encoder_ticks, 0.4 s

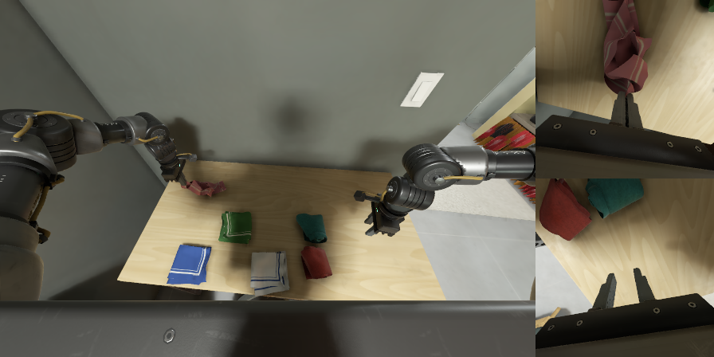R joints 93 55 -117 132 -70 -15 89, 363 -340 932, 0 0 -100, 97 -26 0, 31. L joints 88 34 -119 70 -60 8 38, 593 368 877, 1 0 -100, -100 1 -1, 2. Torso joints 814. Base. Head 0 52. Camera 125 -1 1503, 61 0 -79, 0 -100 0
3110,2669,718,3549,1250,1883,3064,31,3045,2439,695,2849,1364,2135,2481,2,814,0,0,2048,2048,2641

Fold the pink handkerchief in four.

3110,2670,718,3548,1250,1883,3063,31,3146,2442,734,2932,1253,2161,2519,0,814,0,0,2048,2048,2641
